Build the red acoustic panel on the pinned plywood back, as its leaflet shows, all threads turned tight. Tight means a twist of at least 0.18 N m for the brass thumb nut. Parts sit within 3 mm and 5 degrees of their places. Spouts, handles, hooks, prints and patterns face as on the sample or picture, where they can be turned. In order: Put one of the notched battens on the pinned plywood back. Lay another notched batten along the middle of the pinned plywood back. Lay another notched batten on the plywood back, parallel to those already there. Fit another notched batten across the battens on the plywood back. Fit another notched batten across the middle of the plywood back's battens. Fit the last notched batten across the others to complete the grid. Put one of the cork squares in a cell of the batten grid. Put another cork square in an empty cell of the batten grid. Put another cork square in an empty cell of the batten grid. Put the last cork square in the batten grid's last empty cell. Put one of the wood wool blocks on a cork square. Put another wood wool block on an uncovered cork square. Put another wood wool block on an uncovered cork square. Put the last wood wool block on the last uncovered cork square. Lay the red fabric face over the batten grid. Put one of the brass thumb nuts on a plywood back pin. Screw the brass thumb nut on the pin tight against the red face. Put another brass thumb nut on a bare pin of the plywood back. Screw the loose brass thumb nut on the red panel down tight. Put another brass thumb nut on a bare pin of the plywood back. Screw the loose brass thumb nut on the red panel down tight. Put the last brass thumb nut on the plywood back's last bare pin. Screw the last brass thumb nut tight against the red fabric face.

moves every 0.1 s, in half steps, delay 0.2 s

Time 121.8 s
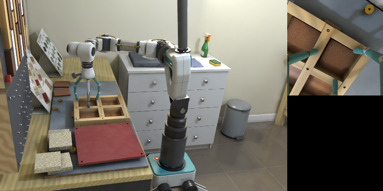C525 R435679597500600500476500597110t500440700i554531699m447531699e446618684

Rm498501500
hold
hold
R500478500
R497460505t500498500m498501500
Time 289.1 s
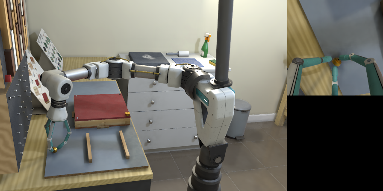C525 R417687497487599493579506439028t500481699i518509699m482510699e473620578

Rt500494501i505503501m496503500
hold
Rt500497500
hold
hold
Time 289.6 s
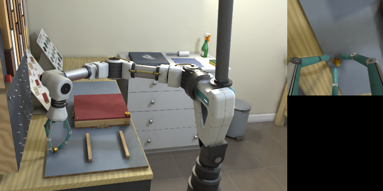C525 R416687497487599493579506439039t500474700i523513700m478513699e473620578

hold
R502498499503476500500
R502498499504450499500
R503496497509424498500
R503496497510408497500
R502494496510400497500
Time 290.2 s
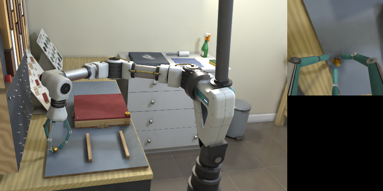C525 R416687497489599492587506451040t500474700i523513700m478513699e473620578

R503496495510394497500
R502496496510392497500
R505496496512392498500
R505496496512392498500
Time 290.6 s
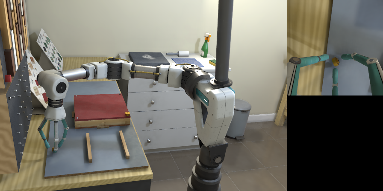C525 R417686497494600493600506502040t500474700i523513700m478513699e473620574

R503496495510394499500
R503496497509400498500
R506496498509412498500
R511496507506438498500
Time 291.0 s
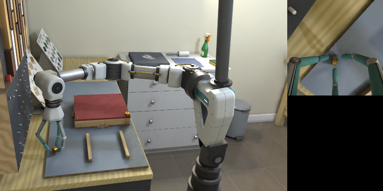C525 R417686497498600497583503556040t500474700i523513700m478513699e472619570

R517496514
R518496519
R515496518
R513496515
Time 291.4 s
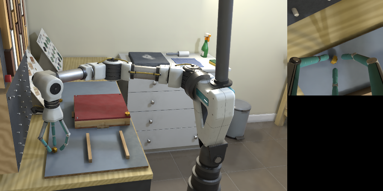C525 R419686498500600500561500579040t500474700i523513700m478513699e472619571

R513498513
R511498509
hold
hold
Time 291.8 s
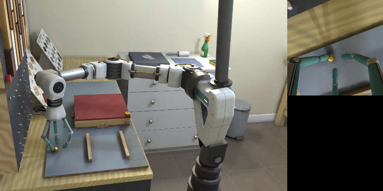C525 R421686501500600500560500580040t500474700i523513700m478513699e472619574

hold
hold
hold
R501502494t500502500i498499500m502499500
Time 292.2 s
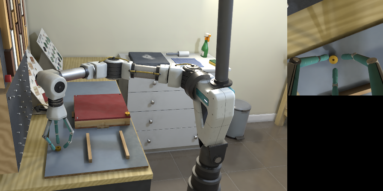C525 R421686501500600500560500580040t500474700i523513700m478513699e473619574

R498506491t500501500i499500500m501500500
R497512490
R499516493m499500500
hold
hold
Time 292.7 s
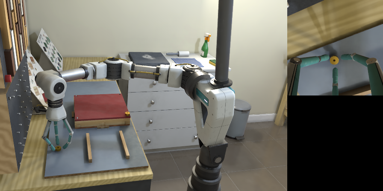C525 R420687500500600500560500580037t500475700i522512700m479513699e472620573

hold
Rt500503500i497498500m502499500
R502498499t500505500i495497500m504498500
Rt500505500i495497500m504498500
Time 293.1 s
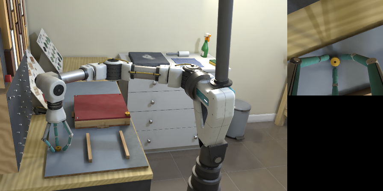C525 R420689500500600500560500580038t500475700i522512700m478513699e472620573

Rt500505500i495497500m504498500
Rt500505500i495497500m504498500
Rt500505500i495497500m504498500
Rt500501500i499500500m504497500
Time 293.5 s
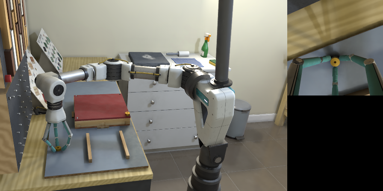C525 R420689500500600500560500580025t500482700i516509700m483510699e472620573

Rt500504499i495497498m504497499
Rt500509497i488492495m510494496
Rt500511496i486491494m512493495
Ri487492495
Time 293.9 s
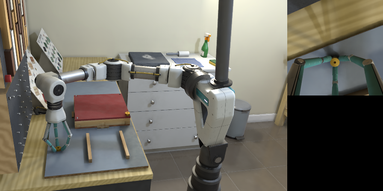C525 R420689500500600500560500580022t500483700i514508700m485509700e472620573

hold
hold
R503476500i488491495
R503450500
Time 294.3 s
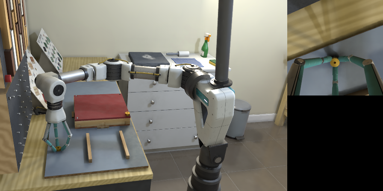C525 R420689500500600500560500580020t500484699i513508700m485509699e472620573

R502412499
R503386500
R505370506501498502500
R508374516501490502500
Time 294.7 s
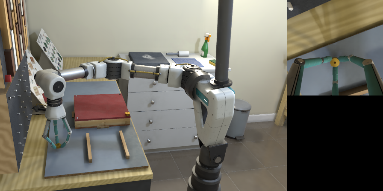C525 R420681500500600499560500580020t500484699i513508700m485509699e472615572

R511400532500462500500
R514432548500430500500
R516464562502404499500
R518482574500392500500
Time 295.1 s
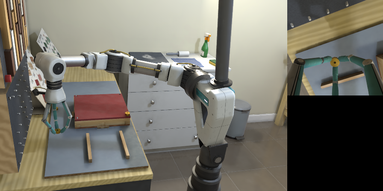C525 R421664503500600500552500585020t500484699i513508700m485509699e473608575

R520490580500386500500
R521494584500386500500t500512496i486489494m514491494
R521496584502384499500t500513496i484488494m515490494
R521498584502384499500t500514496i483488493m516490494
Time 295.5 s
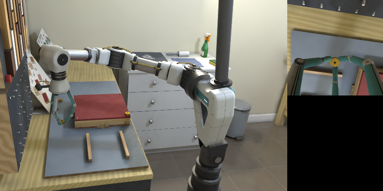C525 R423661514500600499498501600020t500484699i513508699m486509699e476608586

R520498583502384499500
R521498584500384500500
R521498584500384500500m515489494e530506574
R521498584500384500500e532502570
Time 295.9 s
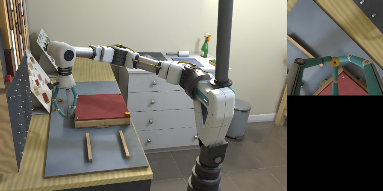C525 R426661528500600500441500581019t500484699i513508700m486509699e480609598

R520498580502384499500
R519498573502388499500
R517502561502408499500
R514508551502432499500
